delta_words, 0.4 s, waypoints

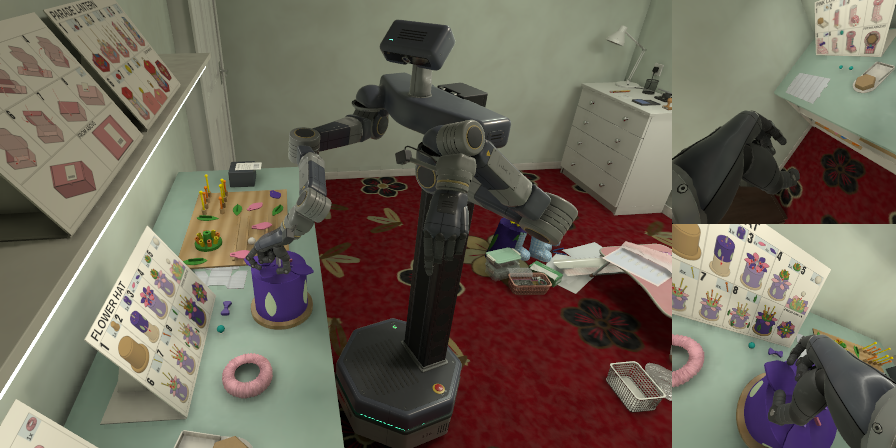R -176 730 934, -4 99 -10, -97 -1 26, 25, tips 17 20 106, 17 75 107, 6 44 64, -10 42 57, -22 41 52. L 186 512 696, -1 100 0, 31 0 95, 26, tips 15 -18 125, 15 -75 126, 6 -44 74, -10 -40 66, -22 -39 60. Base. Camera 1730, 0 53 85, 100 0 0

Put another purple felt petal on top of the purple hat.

R right 3 down 13 close 15t499504499i501497499m500500500r500500500l500500500 L away 1 close 1t500500500i500500500m500500499r500500500l500500500 B500501500
